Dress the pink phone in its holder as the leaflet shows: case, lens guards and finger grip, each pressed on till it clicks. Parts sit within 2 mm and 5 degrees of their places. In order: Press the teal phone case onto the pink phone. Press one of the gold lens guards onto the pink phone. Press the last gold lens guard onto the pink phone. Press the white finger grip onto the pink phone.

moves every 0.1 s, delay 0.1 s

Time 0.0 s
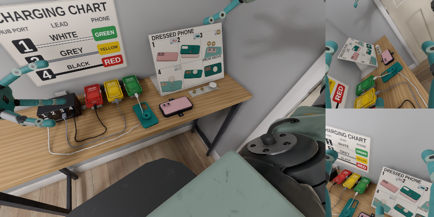C549 R526518362434523572574537556142t500418647i571541647m429541647e615552321 L428569318592519534532514406142t500582647i571459647m429459647e388603246

R500499498 L500499498
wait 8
Rt500501500i499500500m501500500
R500502501498502502500t500509500i492496500m508496500
R500506504494503504500t500512500i490494500m510494500
R499514508489506508500t500511500i491494500m509494500
R498519512484509512500t500508499i491495499m509495499
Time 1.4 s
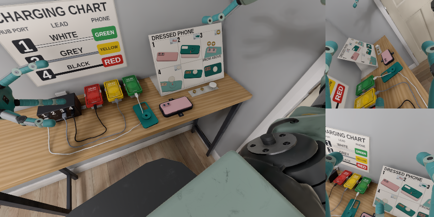C549 R526520364435525572574542552128t500428647i562536647m438536647e615553321 L428569318592519534532514406142t500582647i571459647m429459647e388603246

R498523514482511514500t500506500i491495500m509495500
R498524514481512515500t500505500i491495500m509495500
R498524512481512515500t500506500i490494500m510494500
R497524511481512516500t500507500i490494500m510494500
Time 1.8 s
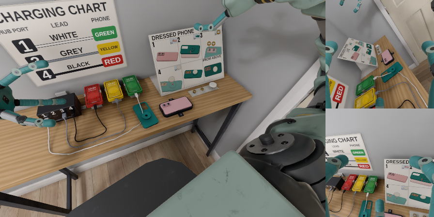C549 R525530370441531574569567526105t500437647i551529647m449529647e614556322 L428569318592519534532514406142t500582647i571459647m429459647e388603246

R497523510481512516500t500508500i490494500m510494500
R496523510481513516500t500508500i490494499m510494499
R496522509481513515500t500508500i490494495m510494495e499496503
R496522507481513515500t500508500i490494491m510494491e493505510
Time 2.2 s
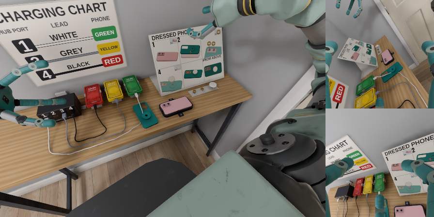C549 R524538374445538575558582501083t500445647i540523646m460523646e613556323 L428569318592519534532514406142t500582647i571459647m429459647e388603246

R495522506482513516500t500508500i489494487m511494487
R494522506482514516500t500511495i496498494m504498494
R494522505482514515500t500512492i496498494m504498494
R493521503482514515500t500512489
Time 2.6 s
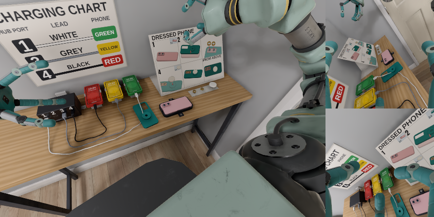C549 R522547377450546574535588469056t500459643i529517635m471517635e608560328 L428569318592519534532514406142t500582647i571459647m429459647e388603246

R493522501482514515500t500510493i496498498m504498498
R492521500483514515500t500513497i488493493m512493493
R491521499483515515500t500499500i501500500m499500500
R490521499482515514500t500499497i502501500m498501500
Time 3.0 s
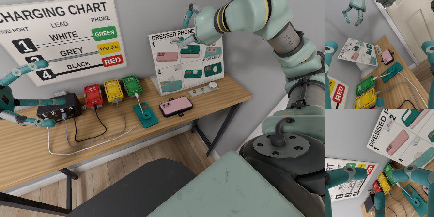C549 R519556378454553571510583445036t500472636i521512630m479512630e603566333 L428569318592519534532514406142t500582647i571459647m429459647e388603246

R489522498482516514500i506504503m494504503
R488522497482516514500t500499498i503502501m497502501
R488522495483516514500t500500499e486507509
R487522494483516513500e489503508
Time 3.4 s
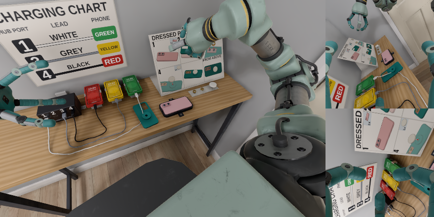C549 R515565377458561567483567428048t500468633i527516632m473516632e597570337 L428569318592519534532514406142t500582647i571459647m429459647e388603246

R487523493483517513500e487501508
R486524491483517513500e486501508
R484525490482517512500e486502509
R483525489482517511500e484501510
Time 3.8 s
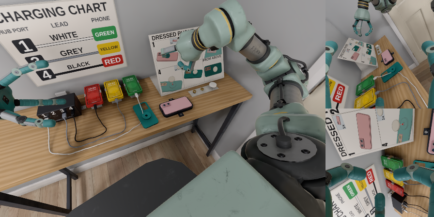C549 R511574375461568562460548422048t500468633i527516632m473516633e594571339 L428569318592519534532514406142t500582647i571459647m429459647e388603246

R482526488482518511500e484502510
R482528487483519511500e483502509
R481530485483519510500e483503509
R480531483483519509500e479505510
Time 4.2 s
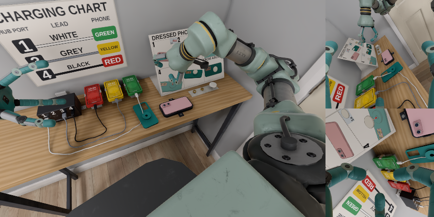C549 R504586371465577554434521427048t500468633i527516633m473516633e587571343 L428569318592519534532514406142t500582647i571459647m429459647e388603246

R478533482482519508500e476506511
R477536481482520507500e474507511
R475539479482520506500e473506511
R474542478483521505500e469508510
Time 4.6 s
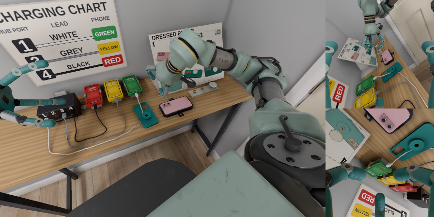C549 R496598365469584545419501442048t500468633i527516633m473516633e581572345 L428569318592519534532514406142t500582647i571459647m429459647e388603246

R473545476484521504500e468508510
R473547476484520502500e465514508
R476545477486518501500e466520505
R479540480488515500500
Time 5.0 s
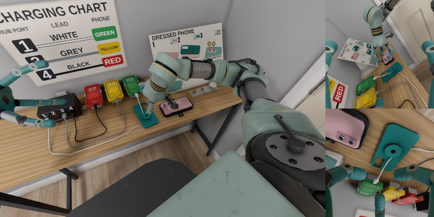C549 R487616356476591534407488466048t500468633i527516632m473516633e570576349 L428569318592519534532514406142t500582647i571459647m429459647e389603246

R485529485492511499500
R490519491495507499500
R496508495
R499503497
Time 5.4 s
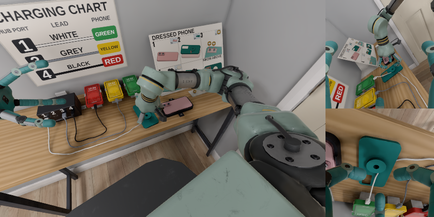C549 R482626351481594527403486480048t500468633i527516633m473516633e561583349 L428569318592519534532514406142t500582647i571459647m429459647e389603246

hold
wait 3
R500498499
R500497499
hold
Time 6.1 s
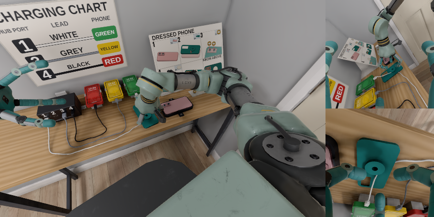C549 R481627351481594527403486480048t500468633i527516633m473516633e560584349 L428569318592519534532514406142t500582647i571459647m429459647e389603246

R500497499
hold
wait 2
R501500500498500499500
R500502501495500497500
